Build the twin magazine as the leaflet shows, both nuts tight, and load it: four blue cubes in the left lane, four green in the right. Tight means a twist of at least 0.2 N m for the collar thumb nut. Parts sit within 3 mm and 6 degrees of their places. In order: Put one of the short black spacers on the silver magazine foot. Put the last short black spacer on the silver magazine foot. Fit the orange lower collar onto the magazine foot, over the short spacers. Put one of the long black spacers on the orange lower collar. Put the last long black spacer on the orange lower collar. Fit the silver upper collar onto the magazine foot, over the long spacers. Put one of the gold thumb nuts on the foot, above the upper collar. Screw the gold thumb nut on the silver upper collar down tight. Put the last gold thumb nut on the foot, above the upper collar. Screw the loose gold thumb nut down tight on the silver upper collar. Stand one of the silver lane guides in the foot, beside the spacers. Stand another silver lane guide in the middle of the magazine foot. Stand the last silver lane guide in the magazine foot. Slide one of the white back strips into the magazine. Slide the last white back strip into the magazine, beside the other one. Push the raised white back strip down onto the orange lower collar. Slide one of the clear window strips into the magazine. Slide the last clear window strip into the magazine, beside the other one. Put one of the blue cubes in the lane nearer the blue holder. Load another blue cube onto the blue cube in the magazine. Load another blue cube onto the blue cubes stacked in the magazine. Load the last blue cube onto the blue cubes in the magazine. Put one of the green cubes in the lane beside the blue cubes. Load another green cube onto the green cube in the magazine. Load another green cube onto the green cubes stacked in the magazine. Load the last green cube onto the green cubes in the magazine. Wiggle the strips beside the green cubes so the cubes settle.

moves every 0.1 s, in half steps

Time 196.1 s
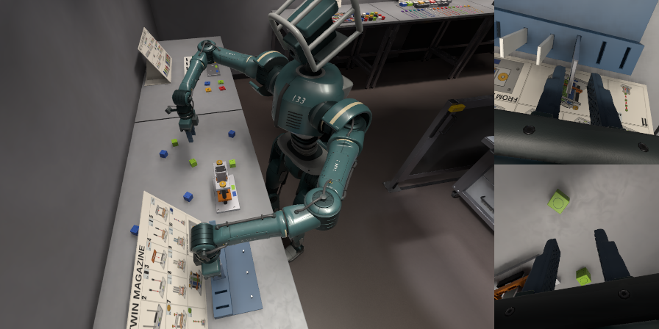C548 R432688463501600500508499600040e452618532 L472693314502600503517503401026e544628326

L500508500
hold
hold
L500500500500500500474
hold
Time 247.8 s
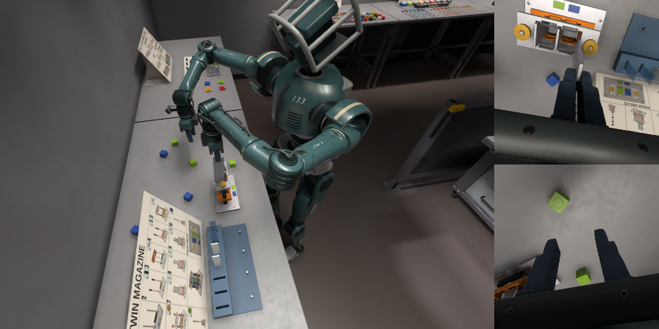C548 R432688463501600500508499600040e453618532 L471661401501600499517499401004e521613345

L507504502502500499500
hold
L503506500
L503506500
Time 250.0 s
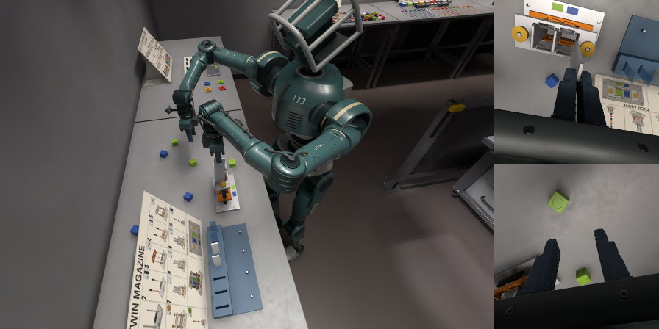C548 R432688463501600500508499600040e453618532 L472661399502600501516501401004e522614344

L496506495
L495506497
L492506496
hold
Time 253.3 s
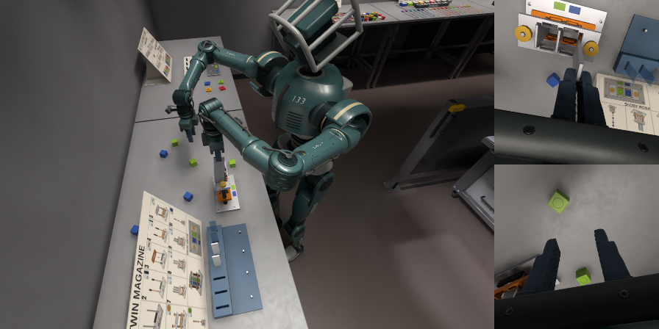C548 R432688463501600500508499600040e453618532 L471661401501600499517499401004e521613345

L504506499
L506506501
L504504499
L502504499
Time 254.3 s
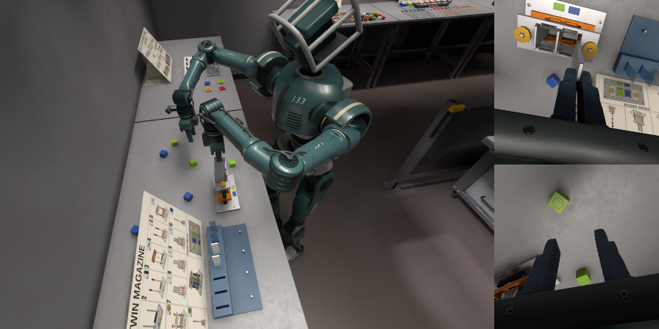C548 R432688463501600500508499600040e453618532 L472661401501600500517500401004e521614344

hold
L503506497
L505504496
hold
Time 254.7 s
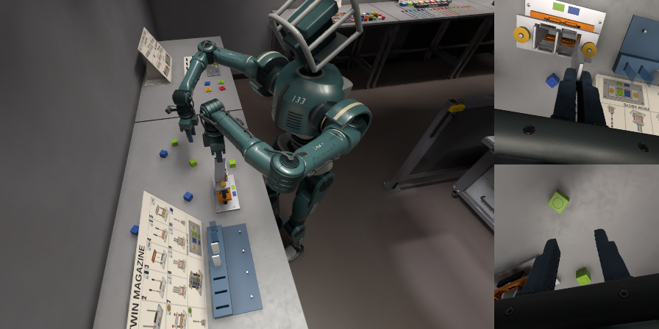C548 R432688463501600500508499600040e453618532 L472661400500600500517500401004e522614344

L502506496
hold
L501506494
hold
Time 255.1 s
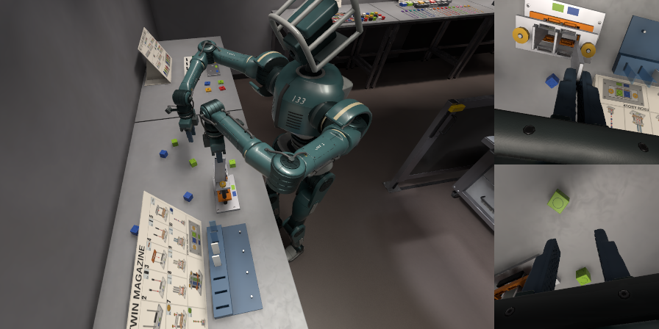C548 R432688463501600500508499600040e453618532 L473661400501600500516500401004e522614343

L498506494499498498500
L498504494
L498506494
L496506495
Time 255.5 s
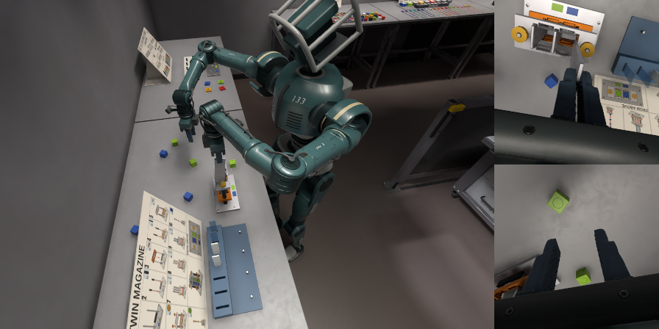C548 R432688463501600500508499600040e453618532 L472661399501600501517500401004e522614343

L496506495
L496506495
L493504495
L493506495
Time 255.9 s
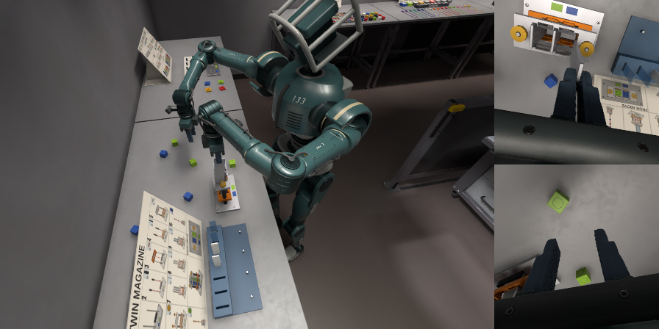C548 R432688463501600500508499600040e453618532 L472661399502600501517500401004e522614344

hold
L495506497
hold
L495504497
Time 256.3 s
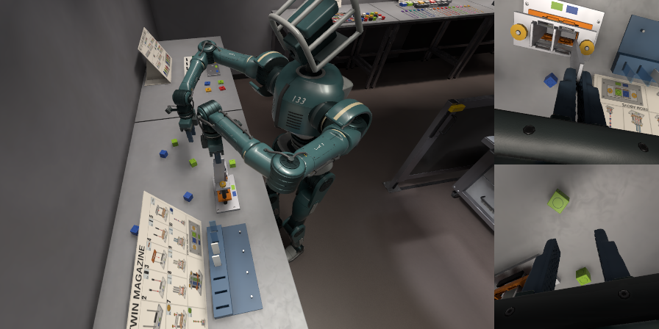C548 R432688463501600500508499600040e453618532 L471661399502600501517500401004e522614344

L494504499
L494506499
L495506497
L493504498
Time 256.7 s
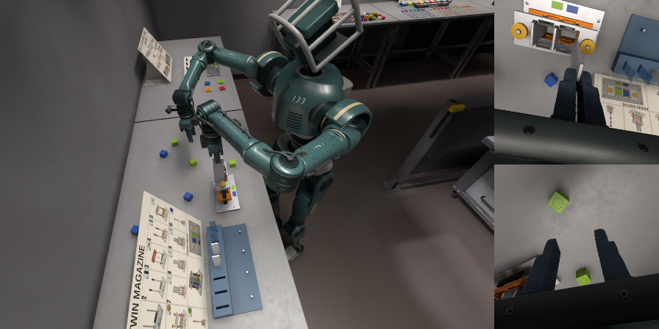C548 R432688463501600500508499600040e453618532 L471661399502600501517500401004e521614344

L494504499
hold
L498506501
L497506503
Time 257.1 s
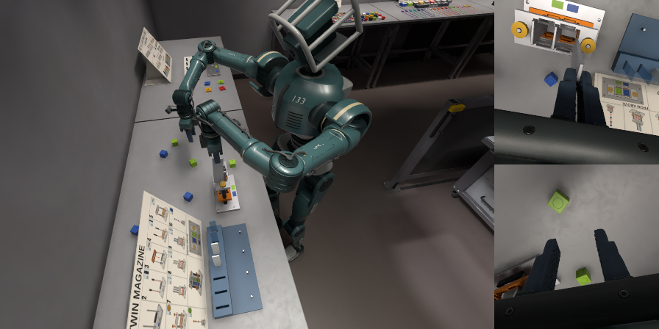C548 R432688463501600500508499600040e453618532 L470661399502600500517500402004e521614345

L497506503
L497504503
L497504503
L497506503
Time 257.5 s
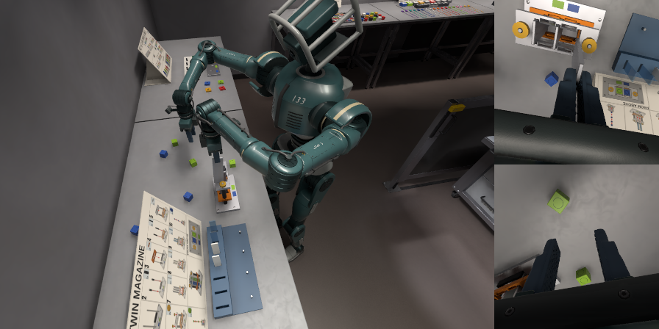C548 R432688463501600500508499600040e453618532 L470661400502600500517499402004e520614345

L497506503
L498504504
hold
hold
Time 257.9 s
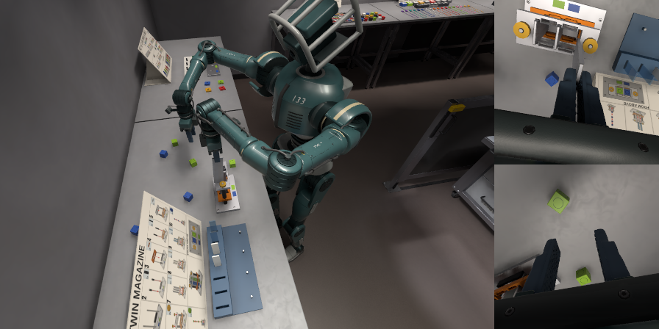C548 R432688463501600500508499600040e453618532 L470661400502600499517499402004e520614346

L500506503
L501506504
L501504504
L501504504
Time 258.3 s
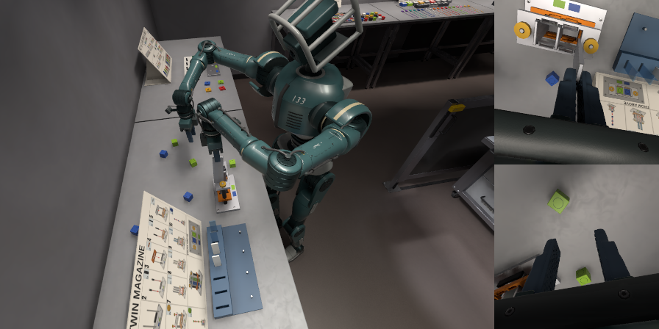C548 R432688463501600500508499600040e453618532 L470661401501600499518499402004e520614346

L504504505
hold
L503506503
hold
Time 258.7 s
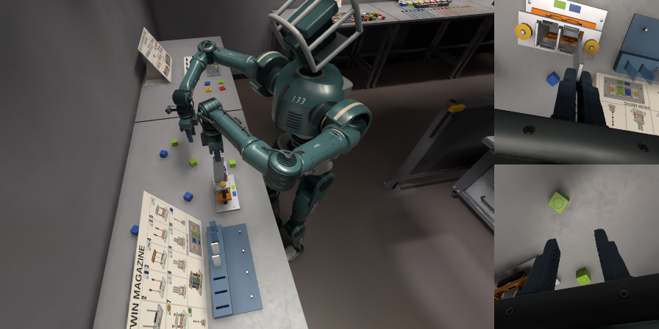C548 R432688463501600500508499600040e453618532 L471661401501600499517499402004e520614346

hold
L500498500
L501494502
L501490502
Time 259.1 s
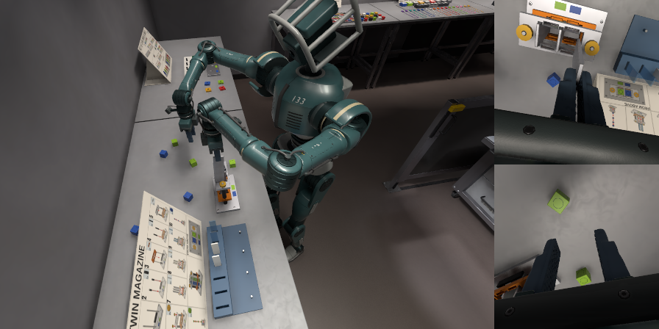C548 R432688463501600500508499600040e453618532 L471660401501600500517500402004e520614346

L500488500
hold
hold
hold
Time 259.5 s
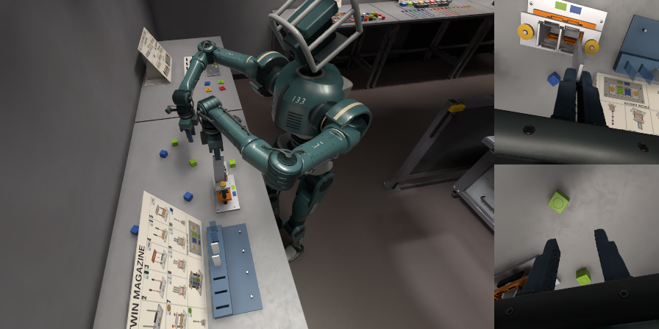C548 R432688463501600500508499600040e453618532 L471659401501600500517500402004e520613346

L502500499502500496500
L502500496502500493500
L502502493502502490500
L503502495502502490500
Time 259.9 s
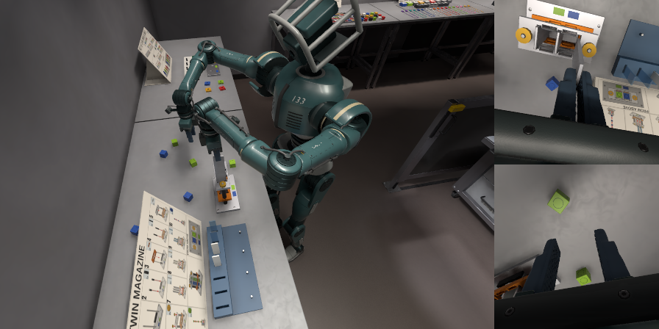C548 R432688463501600500508499600040e453618532 L471659400507600502517500401004e520614346

L502502499
hold
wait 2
L499502498
L500504497500498500500
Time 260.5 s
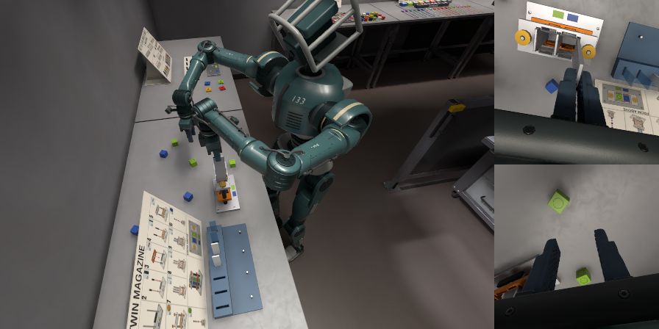C548 R432688463501600500508499600040e453618532 L471659400508600502516500401004e520614346

L500508497
L500510500
L500508500
L500508500
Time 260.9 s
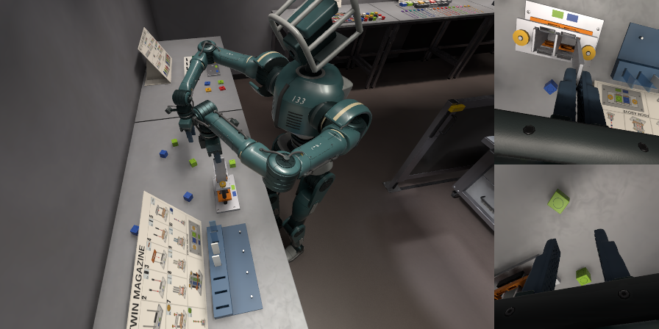C548 R432688463501600500508499600040e453618532 L471661400508600502517500402004e520615346

L500506500
hold
L500500500
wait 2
L500516500
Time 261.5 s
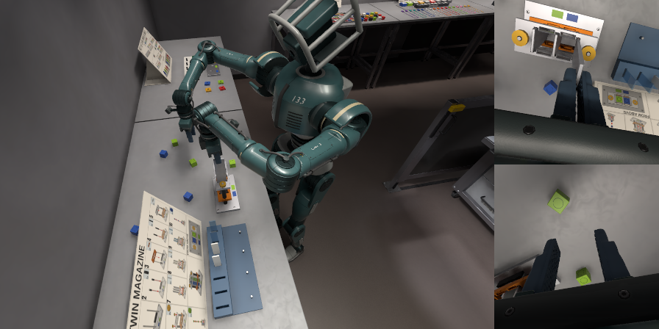C548 R432688463501600500508499600040e453618532 L471662400508600502517500402004e520616346

L500534500
L502550499
L502556499
L500560500
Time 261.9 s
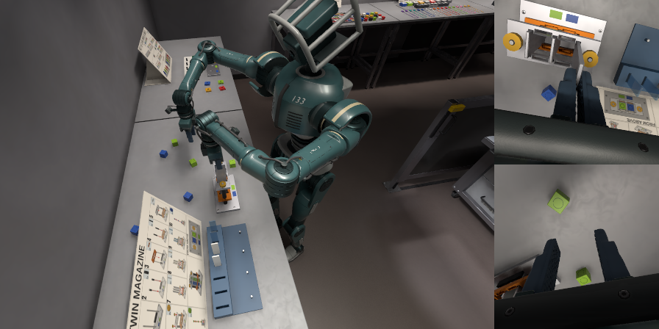C548 R432688463501600500508499600040e453618532 L471672400508600502517501402004e520621345

L500556500
L502542499e497514500
L502530499
L502526499
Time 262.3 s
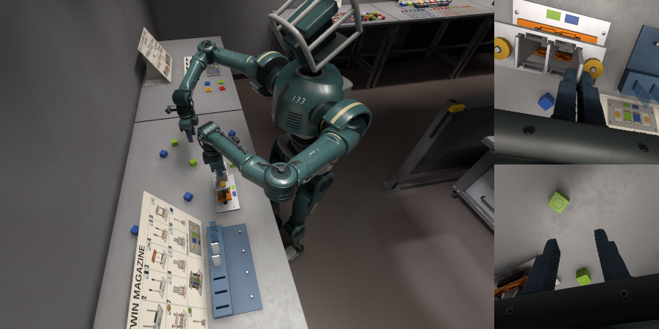C548 R432688463501600500508499600040e453618532 L471681400508600502517501401004e520625345

L502528499
L500532497
L500530497
L500518497
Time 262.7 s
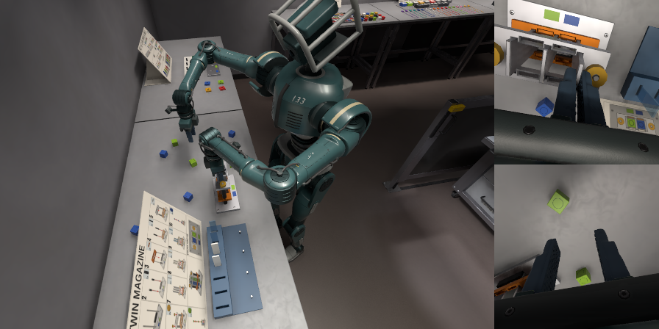C548 R432688463501600500508499600040e453618532 L472688400508600502517501401004e520628345

hold
L500502497
hold
L500502497499500498522
hold
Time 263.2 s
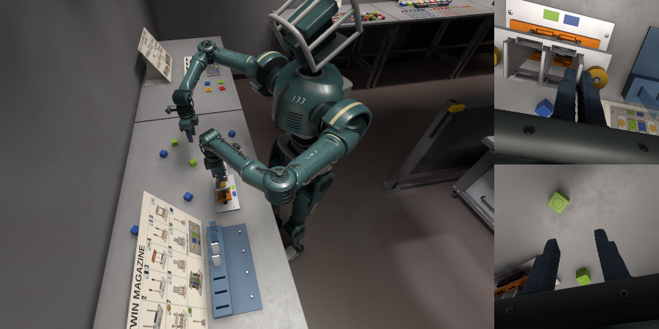C548 R432688463501600500508499600040e453618532 L472689400508600502517500401009e520629345

hold
L500498497
hold
hold
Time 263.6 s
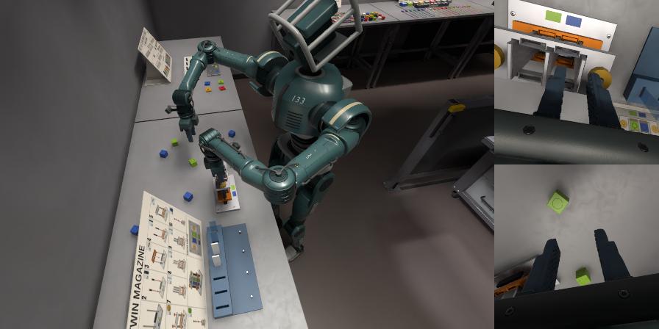C548 R432688463501600500508499600040e453618532 L471689401508600503517501401024e519629345

L501496492497498500500
L501480492
L502462483
L501458457
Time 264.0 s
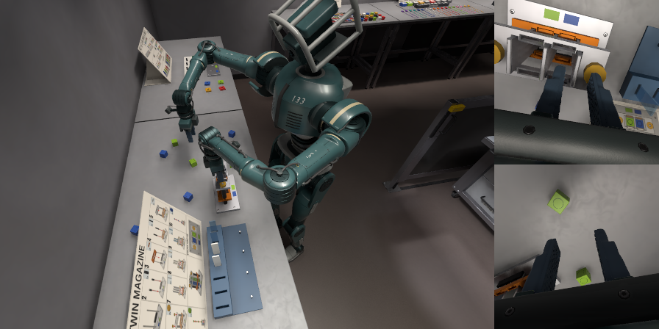C548 R432688463501600500508499600040e453618532 L471685399508600502518500402026e520627345

L500470428498500501500
L498490403500500503500
L499504389e551494452
L500514386500500503500
